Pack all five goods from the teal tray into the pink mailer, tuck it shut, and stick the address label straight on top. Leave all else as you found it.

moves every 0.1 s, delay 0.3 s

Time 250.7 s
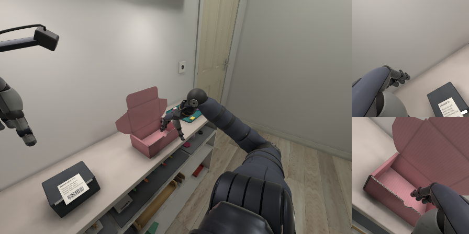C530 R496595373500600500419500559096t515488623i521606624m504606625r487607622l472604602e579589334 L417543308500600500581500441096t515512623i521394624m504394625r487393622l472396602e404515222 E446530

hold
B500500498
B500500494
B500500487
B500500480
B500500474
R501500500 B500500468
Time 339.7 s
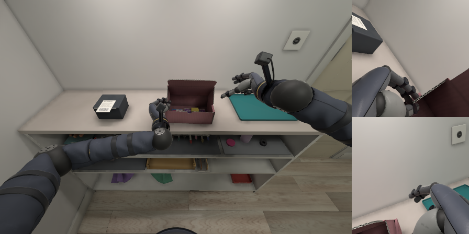C543 R552565362447565555559481579092t515494624i524600625m506600626r490540566l478539560e628566275 L490590372550513586586499450002t515463624i523445625m506446626r490458558l478459553e413590298 E495543

R486483513492490485500
R479486515492490485500e473481534
R473488517492491485500
R469490518492491486500
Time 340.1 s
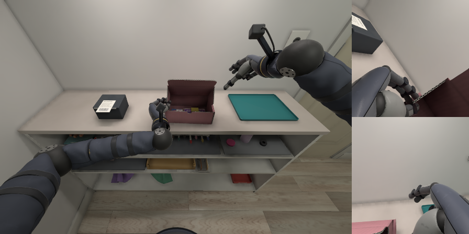C543 R550557365456581538542481589092t515494624i524600625m506600626r490540566l478539560e622561286 L490590372550513586586499450002t515463624i523446625m506446626r490458558l478459553e413590298 E495543

R466493519492490486500e460476531
R466494519492490485500e460474526
R466494519493491485500
R465499516493491486500
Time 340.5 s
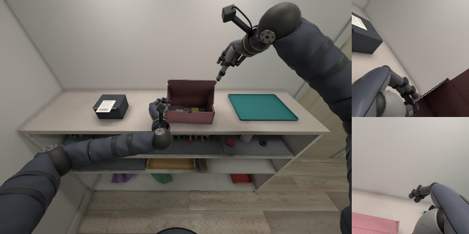C543 R540552371470593522525486596092t515494624i524600625m506600626r490540566l478539560e608552301 L490590372550513586586499450002t515463624i523446625m506446626r490458558l478459553e413590298 E495543

R465505513493491487500
R468516505495493490500
R474524497497496493500
R486522491498498496500
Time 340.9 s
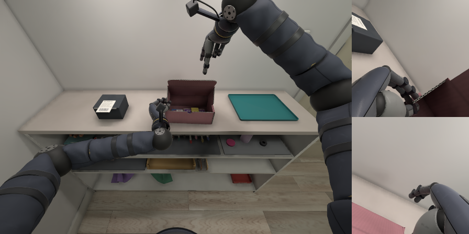C543 R526550379489599507509494599092t515494624i524600625m506600626r490540566l478539560e589542312 L490591372550513586586499450002t515463624i523446625m506446626r490458558l478459553e413590298 E495543

R495515488
R500507492
Rt500499500
R500502499
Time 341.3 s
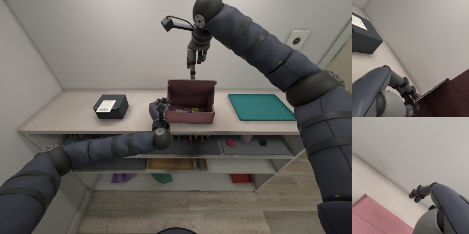C543 R516558378500600500501500600092t515494624i524600625m506600626r490540566l478539560e579543316 L490591372550513586586499450002t515463624i523446625m506446626r490458558l478459553e413590298 E495543

Li500501500
Rt499498499
R501502500 Lt502490498i500503499m499506497r500500501
R502507496498501500500t499497499 Lt503479492i499509496m499511494l501500501
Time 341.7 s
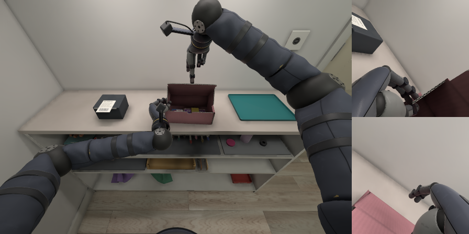C543 R516560376500600500501500600091t515495625i524600625m506600626r490540566l478539560e580544316 L490591372550513585586499450002t514463624i523446625m506446626r490458558l478459553e413590298 E495543

R503512491496503500500 Lt505467484i497515493m498517490l501500500
R503516490494504500500 Lt507463480i496516492m498519488r499500499l500500499
R503517492493503500500 Lr499500498l500499498
R502519495490501500500e500504500
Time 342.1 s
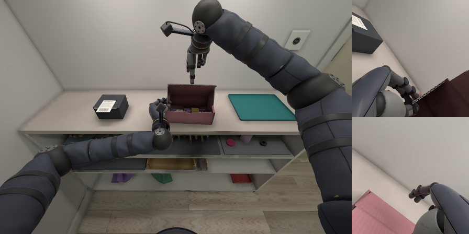C543 R516561375500600498501502600091t516494624i524600625m506600626r490540566l478539560e581544316 L490591372550513585586499449001t514463624i524447625m506447625r490458559l478459553e413590298 E495543

R501521497488500501500t497498499 Lr500500498
R500521499487500501500t496498499
R499521500488500500500t498503500i500496501m500497500
R500518500492500500500t499505500i500496500m500496499
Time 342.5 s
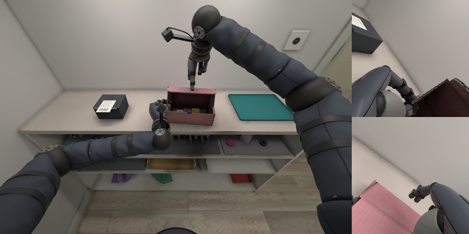C543 R517566371499599487506513599092t517494624i524600625m506600626r490540566l478539560e581546316 L490590372550513585586499449000t514462624i518449624m507448625r489456558l478458552e413590298 E495543

R500515500t500503501i500499500m500501500
R500511500504500500500t501513502i499495501m500496500r500500499l501500499
R500508501508500499500t501510502i500496501m500498501r500500497l501500497
R500506501509500499500m500496500 Lt506463480m498519487l500500499
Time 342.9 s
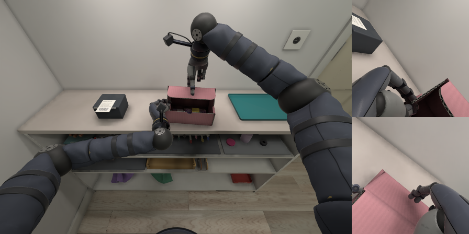C543 R517573370498595470506530595089t514494624i524597626m506598625r490540566l478539560e578548317 L490590372550513585586499449000t514462624i518449624m507448625r490456557l478458552e413589298 E495543

R500506502509500500500t501508501
R500506502508500500500
R500505502508500500500
R500505503507500499500
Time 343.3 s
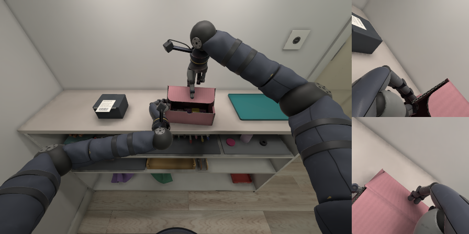C543 R517576371499597477506523597082t514498625i524593626m506595626r490540564l479539558e580550316 L490590372550513586586499450000t514462624i518449624m506448625r490456557l478458552e413589299 E495543

R500504503507500499500r500501499
R500504503506500500500
R500504504506500500500
R500503504505500500500
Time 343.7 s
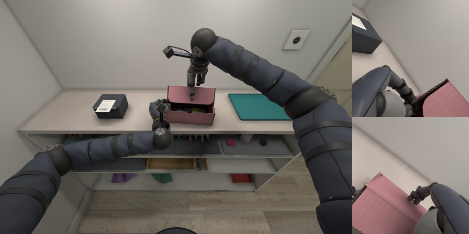C543 R517578372499599488506512599078t515500625i524593626m506594625r490540563l479539557e583552316 L490590372550513586586500450000t514462624i518449624m506448625r489456557l478458551e413589299 E495543

R500503504504500500500
R500503504504500500500
Lt505463480i502514493
R500502503502501500500
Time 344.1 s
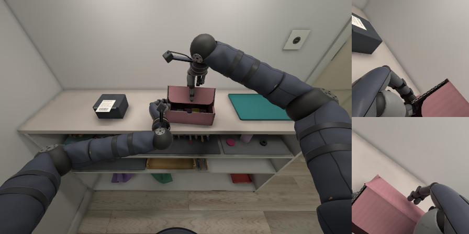C543 R517579373500600495505505600078t515500625i524593626m506594625r490541562l479539557e584553315 L490590372550513586586500450000t514462624i518449624m506448625r489456557l478458551e413589299 E495543

R500502504t501506501i500499500m500499500
hold
R500501502501500500500t501506500
R500501502
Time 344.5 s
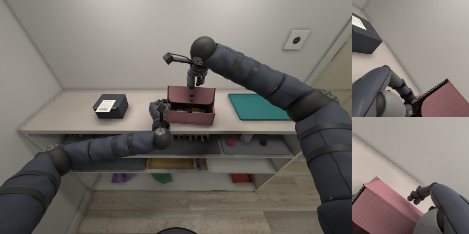C543 R517579374500600499506501600078t515500625i524593626m506594625r490541562l479539557e585554315 L490590372550513586586500450000t513462624i517449623m506448625r489456557l478458551e413589299 E495543

Rt501507500i500499500m500499500
Rt501509501i500497500m500497500
Rt501511501i500496500m500496500l500500499
Rt501512501i500496500m500496500
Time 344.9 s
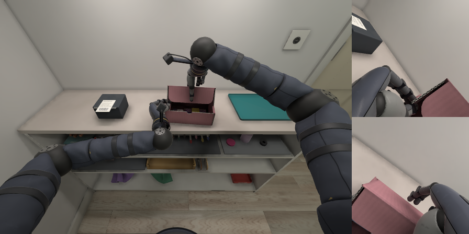C543 R517579374500600499506501600077t515501625i524592626m506594626r490541562l479539557e585554315 L490590372550513586586500450000t513462624i517449623m506448625r489456557l478458551e413589299 E495543

Rt500512500i499496500m500496500r500500499l500501499 Lt502478492i503510496m499511494
Rt500512499i499496499m500496499 Lt500498500i500501500m500501500r500500501
Rt501512499i500496500m500496500 Lt500501500i499499500m500499500r500500501
Rt501514498i500494499m500494499r499500499l500500499 Lt500502500i497498500m501497500
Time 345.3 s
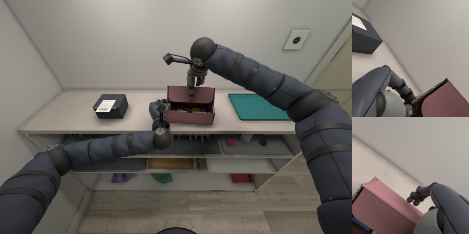C543 R517579374500600499506501600069t515505625i524588626m506590626r490541562l479539556e585554315 L490590372550513586587499450000t513462624i517449623m506448625r489456557l478458551e413589299 E495543

Rt502516498i500491499m500491499 Lt500503499i499497499m500496499
Rt502518497i500490499m500491499 Li499497500m500496500r500500499
Rt502519497i500488499m500490499r500500499 Li501497500m500493500r500501501l500501501
Rt501517497i499487499m500489499 Lm501492501
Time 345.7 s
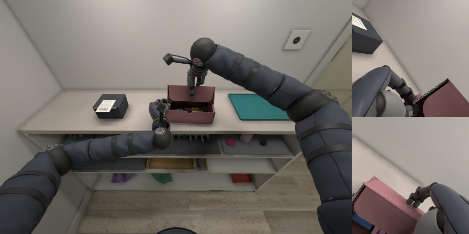C543 R517580374500600500506500600056t514513625i523583626m506585625r490541561l479540556e585554315 L490590372550513586586499450003t514465625i517447624m505446625r490456558l478458551e413589299 E495543

Ri499487498m500489498r500501499l500500499 L498503496t500501500m501492501
Rt500512497i499488498m500490498r500501498l500501498 L497501486r500501502l501500501e496510492
Rt500507499i500491499m500493499 L489497480t501507501i501492501m500492501r500501503l501501503e490520483
Rt500502500i500495500m500496500r500501497l501501498 L473494481i502491501m500495500r500503504e478524473
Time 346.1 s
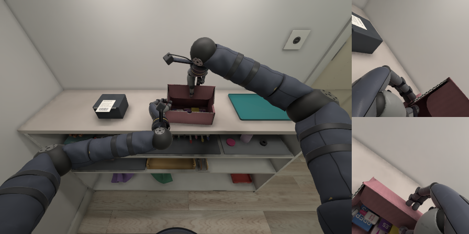C543 R517579375500600500506500600036t516526623i524577625m506577624r490541560l478540555e585554315 L490590372550513585586499450009t513467624i518444624m506442624r490456558l478459552e413589298 E495543

Rt500499501i500497500m500499501l500501498 L463494487500500502500i503491501m500497500l501502503e471520470
Rt499497501i500499500m500500501 L465494493501501508500t501502500i503495501r500502503l500501505e473510475
R500503499t499500500l500500499 L472494498501501513500i503498501r500500502e477499483
R501506498499501500500t500503499i500499500m500499499r500500501l500499501 L477494502501501516500i503499500r500500502
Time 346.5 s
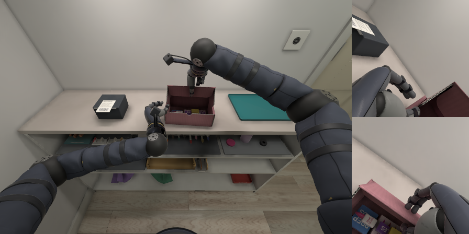C543 R517580375500600500506500600025t515530623i523570625m506570624r490542558l478541553e585554315 L484590365550514585586498450022t514472624i519438625m506432625r490458561l478460554e407597292 E495543

R502509497499502500500t501503499i500501500m500501499 L480495503501501517500r500500502
R502511496499503499500t500502499i500502500m500502500 L482497503501502517500
R502512496500503499500t500503499i500501500m500500501 L485498504501502518500
R502512496503502499500t500502499i500501500m500500501 L487499504501501518500e486485498
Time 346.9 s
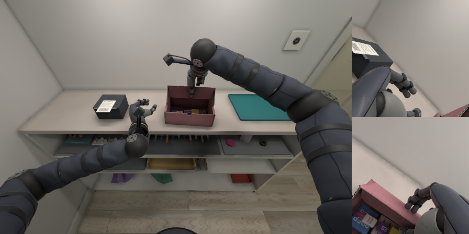C543 R517580374499600500507500600031t515525624i523571625m506572624r490542557l478541551e585554315 L472588363548522585585513448026t515474624i523433626m506432625r490460565l478461559e397597284 E495543

R502513495505501499500t500494500i500507500m500506501r500500502l501500502 L490501504501501517500e488485499
R502514495506500499500t500485500i500514500m500514501r500498503 L493502503501502517500
R502513495507500499500t500483500i500515500m499515501r500499503l501498503 L495503504501502517500
R500511495507500499500t500486499i500511499m499512500l501498503 L495503503501501517500
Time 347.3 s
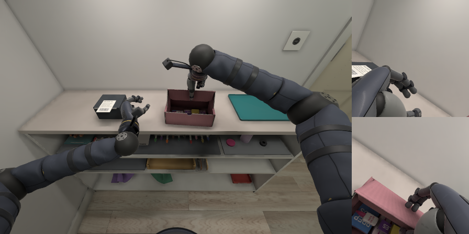C543 R517582373500600504510496599036t515523624i524574625m507575624r490542558l478541552e587556314 L465587365543532584577536447026t515474624i524433625m506432625r490460566l478461559e390591282 E495543

R500508496507500499500t500491499m500505500r500500503l500499503 L496502502501501514500
R500508496507500499500t500496500i500498500m500497500r500500503l501499502e504501498 L497501501500500507500
R500507497507500500500i500496501m500494501r500500504l500500502e506502497
R500507497507500500500t500502501i500495501m500495500r500500505 L501500500500500500500
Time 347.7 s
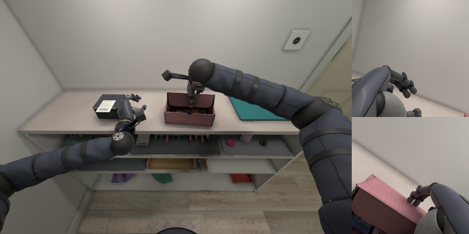C543 R517586371502599515510485598070t515505624i524589625m506591625r490541560l479539555e589559313 L461588366535541584564555446026t515474624i524433625m506432625r490460566l478461559e387587281 E495543

R500506498505500500500t500504501m500499500r500499506l500501502 L501501500
R500505499t501511501i500495500m500497499r500499501l500501500
Rm500497500r500499498
Rr500500497l500500498
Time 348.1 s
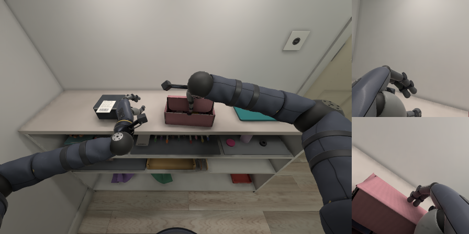C543 R517589370502597525510475596074t515500624i524588625m506588626r490541564l479539558e591560312 L461589366533543584560559446026t515474624i524433625m506432625r490460566l478461559e386586281 E495543

Rt500506500i499495500m500496500
Rt500504500
Rr500500499
L500499499
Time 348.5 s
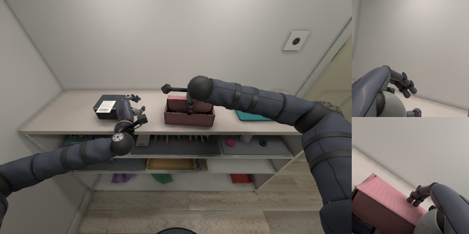C543 R517590370502596527510473596066t515507625i524587625m506588625r490540564l478540558e591561312 L461589366533543584560559446026t515474624i524433625m506432625r490460566l478461559e386586281 E495543

Rr500500499l501500499
hold
Rt500503500r500501499
Rr500501498l500501499
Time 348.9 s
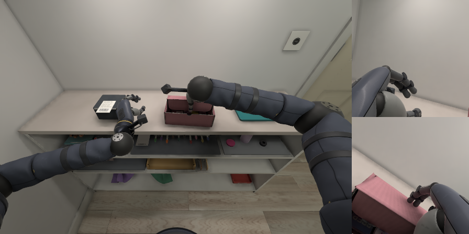C543 R517590370502596527510472596065t515507625i523587625m506588625r490541563l478539557e591561312 L461589366533543584560559446026t515474624i524433625m506432625r490460566l478461559e386586281 E495543

R500502499t500502500i500496500m500497500r500500499 L499500500500500501500
R500502497496500500500t500501500i500499500m500499500l501500500 L489501495500501506500
R500501494493500500500t500499500i500501500m500501500r500499501l500499501 L478502490500501513500
R499501492491500500500t500498500i500502500m500502500 L471503487501501516500e475484478
R499501492489499501500t500499500i500499500m500499500 L469503487501502517500e475482475
R499502495486499501500t500499500i500499500m500499500 L470504488501502517500e476484472
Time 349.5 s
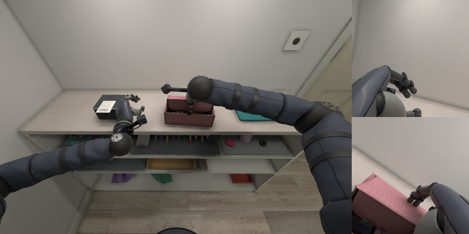C543 R517590369502596526510474596066t515507625i524587625m506589625r490541562l479540556e591561312 L459589365532544584558561446026t515474624i524433625m506432625r490460566l478461559e384585279 E495543

R500504497483500501500t500496500i500502500m500500501 L471504488501502517500e479485471
R500504498482500501500t500493500i500505501m500503501r500500502l501500501 L470504487501501517500e481484471
R500505500482500502500t500493500i500505501l501500502 L470504487500501517500
R500506501485500502500t500495500m500501501r500500502 L471504488500502516500
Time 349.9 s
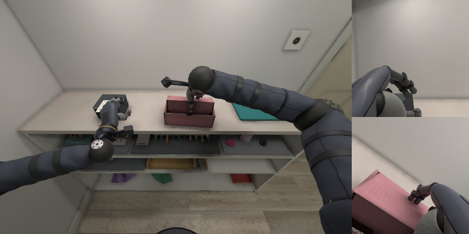C543 R517588367501599512509488599075t515504624i524592625m506594624r490540562l478539556e590559313 L446590360522550584540574446026t515474624i524433625m506432625r490460566l478461559e374578269 E495543

R500507501489500501500t500499500i500499500m501501501r500500502l500500502 L471504489501502516500
R500507500t500502500 L470504488501501517500
R500507500 L471504488501501516500
R501498500 L481503492500501510500
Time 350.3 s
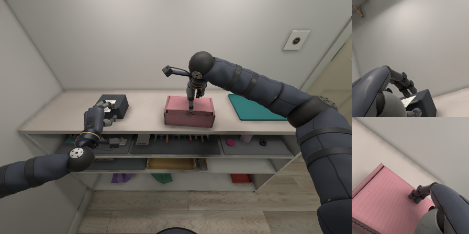C543 R517589366499600490509510599087t515496624i524598626m506597625r490540564l479539558e587558314 L433592354511553584519582446026t515474624i524433625m506432625r490460566l478461559e366571256 E495543

R501486500
R500476501m500498501 L499501501500500501500
R500474500m500498500e497484501
R500482499499500500500
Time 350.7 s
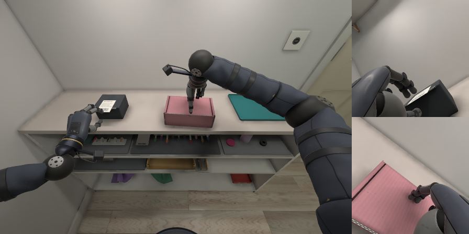C543 R517589365499599486509514599085t515498624i524596625m506598625r490540566l479539559e586558315 L421593349501553585500585447026t515474624i524433625m506432625r490460566l478461559e362566245 E495543

hold
L501500500
hold
hold
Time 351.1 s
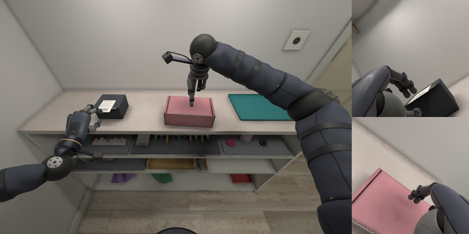C543 R517580365499599485509515598084t515498624i524596625m507596626r490540566l479539559e585553315 L421593349500553585499585447026t515474624i524433625m506432625r490460566l478461559e362566244 E495543

hold
hold
R500499500
hold
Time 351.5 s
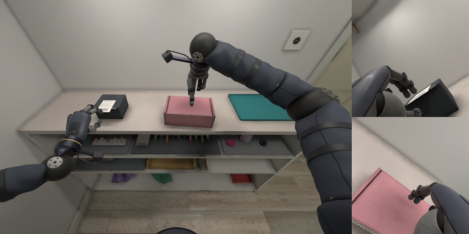C543 R517580365499599485509516598084t515498624i524596625m507596626r490540566l479539559e585553315 L421593349500553585499585447026t515474624i524433625m506432625r490460566l478461559e362566244 E495543

hold
hold
Rt500505500i500495500m500495500 L500500513t500495500i500504500m500504500
L501501525
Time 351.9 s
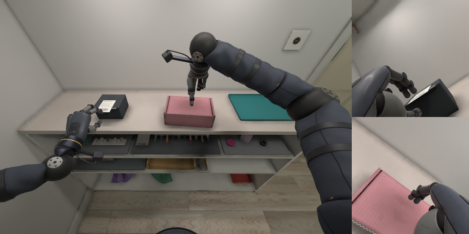C543 R517580365499599485509516598084t515498624i524596625m507596626r490540566l479539559e585553315 L421593349500553585500585447026t515474624i524433625m506432625r490460566l478461559e362566244 E495543

Rt500505500i500495500 L501501528i500504500m500504500
Rt500504500i500495500m500495500 L500500523t500496499
Rt500504500i500495500m500495500 L500499512t500499500m500502500
Rt500504500i500495500m500495500 L500499503t500495498i499502499m500502499r500500499
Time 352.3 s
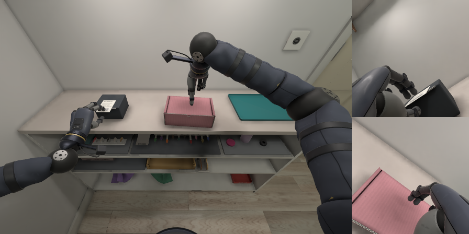C543 R517580365499599485509515598075t515502624i524592625m507592626r490540566l479539559e585553315 L421594356500553585499585447019t515470624i524436625m506436625r490460566l478461559e363568248 E495543

Rt500504500i500495500m500495500 Lt500502500i500499500m500499500r501500500
Rt500504500i500495500m500495500 L500500500t500496499i500502499m500502499r500500499
Rt500504500i500495500m500495500 Lt500501501i500501501m500502501r500500501
Rt500504500i500495500m500495500 Lt500498501i500503501m500504501
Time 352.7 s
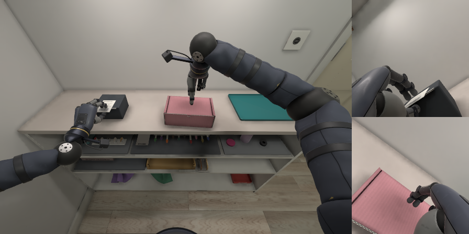C543 R517580365499599485509515598065t515506624i524586625m507587626r490540566l479539559e585553315 L421594361500553585499585447013t515466623i523438625m506438625r490460566l478461559e365569252 E495543

Rt500504500i500495500m500495500 Lt500499501i500503501m500503501
Rt500504500i500495500m500495500 Lt500497500i500505500m500505500
Rt500504500i500495500m500494500 Lt500496500i500506500m500506500
Rt500504500i500495500m500494500 Lt500496500i500506500
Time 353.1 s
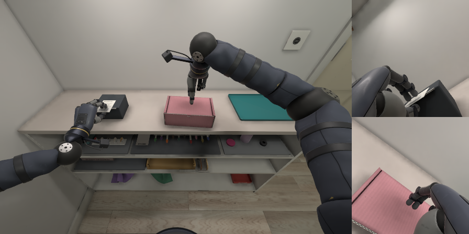C543 R517580365499599485509515598055t515511624i524580625m506581626r490540566l479539559e585553315 L421594361500553585500585447011t515466624i524440626m506440626r490460566l478461559e365569252 E495543

Rt500504500i500495500m500494500 Lt500496500i500506500m500505500
Rt500504500i500495500m500494500 Lt500495500i500501499m500500499
Rt500505500i500495500m500494500 Lt500498499i499504498m500503498
Rt500505500i500495500m500494500 Lt501491497i498506497m500506497r500500498l501500499
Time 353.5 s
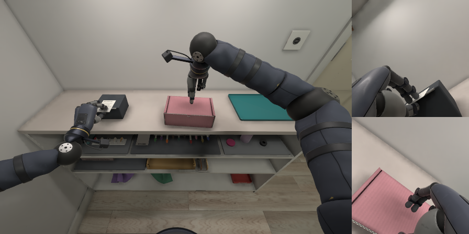C543 R517580365499599485509515598043t515515624i524574625m506574626r490540566l479539559e585553315 L421593361500553585500585447003t515463625i524445626m506445626r490460566l478461559e365569252 E495543

Rt500505500i500495500m500494500 Lt501487495i498510497m499509496r500500497l501499497
R501500500501498500500t500505500i500495500m500494500 L500500499t502484494i498511497m499510496
R505500503502492501500t500505500i500495500m500494500 L500497494i498510496r500500497
R510500506503486502500t500505500i500495500m500494500 L500492488i497510496r500500497l501500498
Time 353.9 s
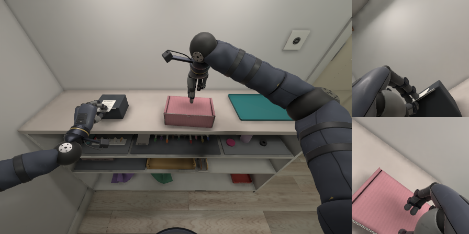C543 R517580365499599485509515598031t515521624i524568625m506566626r490540566l479539559e585553315 L421593361500553585500585447000t515461624i524446626m507446626r490460565l479461559e365569252 E495543

R513500506504483502500t500505500i500495500m500494500 L501483481l500500498
R513499504504482502500t500505500i500495500m500494500 L502475477r500500497l500500498
R513499505504482502500t500505500i500494500m500494500 L507470483r500500497l500500498e495485490
R513501508504482502500t500505500i500494500m500494500 L516470490l500499498
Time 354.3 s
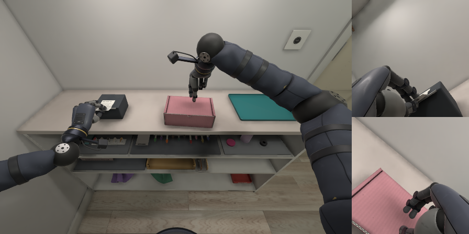C543 R520580367499599488495512599019t515526625i524562626m506559626r490540566l479539559e589554312 L421591357500553585500585447000t515459624i524448625m506448625r490460562l479460555e364568250 E495543

R513501508504482503500t500506500i500494500 L530473499500501500500r500499497l500499498
R513500507504483503500t500506500i500494500 L543479505500502500500
R514501507504483502500t500506500 L551488509500502500500
R514501508504482502500t500506499m500500499 L553497510500502500500r500499499l500499499e524510554
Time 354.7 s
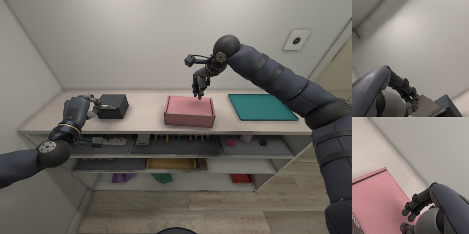C543 R525580370499600494468506595006t515532625i524555626m506552626r490540566l479539559e596557309 L426579352500553585500585447000t515459624i524448625m506448625r490460559l479460553e363563247 E495543

R513501508504482502500t500506499 L553501510
R512500507504482503500t500502499i500499499m500499499e509504493 L553501509500501500500
R513500506504482503500t500506498i499496498m500496498r500500499l500500499e508503494 L553502509500501500500r499499499
R513500507505482502500t501512495i498494497m499493497r500500497l500500497 L553502509500502500500
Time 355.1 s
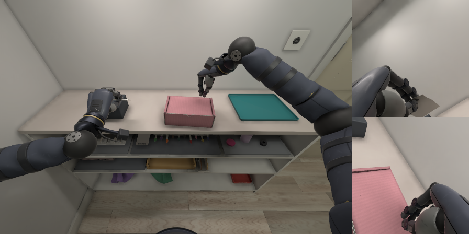C543 R531580373497600499445499583000t515539624i524550626m506550625r490540566l479539559e602560305 L448575355503553585498585447000t515459624i524448625m506448625r490459557l478459551e370567265 E495543

R513500507505482502500t500505499i499498499m499498499l501500497 L553502509e542511540
R512500507504483502500t500502500r500500497 L553502509500501500500e545507537
R507500504502490501500i500499500r500500497l501501498 L553502509e547506533
L553501509501502500500e548505528
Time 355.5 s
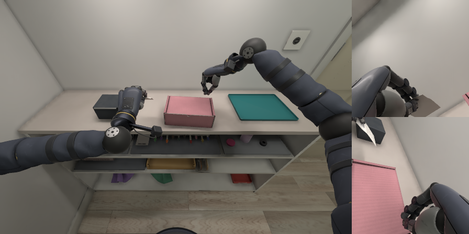C543 R536580377493600504425492565000t515541623i524549625m506549624r490540564l479539558e605562303 L470575359505553584497585447000t515459624i524448625m506448625r490458556l478458551e385572286 E495543

Rr499501498l500501499 L553501509e548505524
R500500499500500500500 L553501509500502500500e549504520
L553501509e549504516
L549501508500501500500e546502512
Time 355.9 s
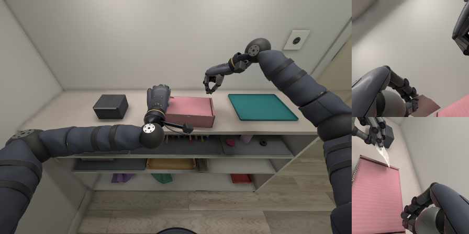C543 R538580378491599506417489555000t515541624i524550625m506549625r491540561l479540555e605563303 L493576363506553585496585447000t515459624i524448625m506448625r490458556l478458551e406575300 E495543

L531501504e530500507
hold
hold
L498499500500501500500
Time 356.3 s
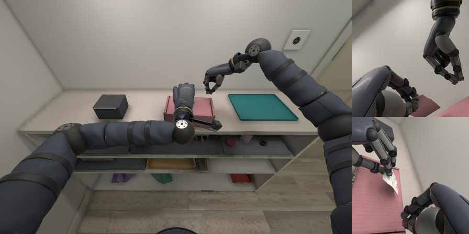C543 R538580378491599506417489555000t515540624i524550625m506549625r490541560l479540555e605563303 L515577367507553584495585447000t515459624i524448625m506448625r490458556l478458551e427576308 E495543

hold
hold
R483503500 L502507501500500501500
R467506499 L503514501500501502500
